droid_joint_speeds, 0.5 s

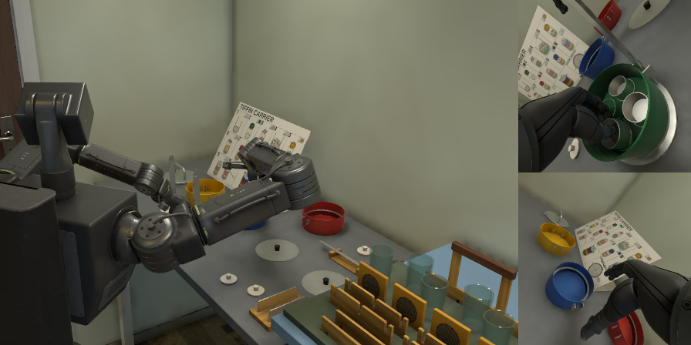R joints 118 51 -120 100 71 -42 49, 623 -221 159, 20 4 -98, 96 20 21, 81, tips 13 -11 103, 20 89 104, 5 90 105, -9 33 56, -18 32 50. L joints 101 21 -113 100 57 -53 58, 554 0 33, 11 16 -98, -83 56 0, 12, tips 13 -27 105, 20 -52 105, 5 -52 105, -8 -34 51, -18 -34 46. Torso joints 605. Base. Camera -788 -715 820, 88 30 -38, 33 -94 2

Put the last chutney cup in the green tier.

[0.00, 0.00, 0.00, 0.00, 0.00, 0.00, 0.00, 0.00, 0.000, 0.000, 0.000, 0.000, 0.000, 0.000, 0.000, 0.000, 0.000, 0.000, 0.000, 0.000, 0.000, 0.000, 0.000, 0.25, 0.10, 0.06, 0.17, 0.25, -0.09, -0.08, 0.85, -0.002, 0.001, 0.000, 0.000, 0.000, 0.000, 0.000, 0.000, 0.000, 0.000, 0.002, 0.009, 0.002, 0.002, 0.007, -0.001, 0.000, 0.000, 0.000]
